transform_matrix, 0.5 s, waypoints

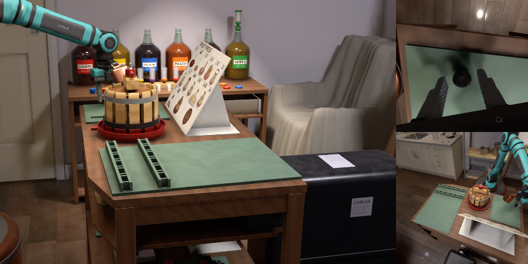R 681 171 42, 0 0 -100, 99 17 0, 45. Camera 155 -1996 594, 37 88 -30, 92 -39 1
matrix: -0.172 0.985 0.000 0.681 0.985 0.172 -0.003 0.171 -0.003 -0.001 -1.000 0.042; gripper: 0.045

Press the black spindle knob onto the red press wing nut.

matrix: -0.172 0.985 0.005 0.680 0.985 0.172 -0.001 0.170 -0.002 0.005 -1.000 0.028; gripper: 0.000
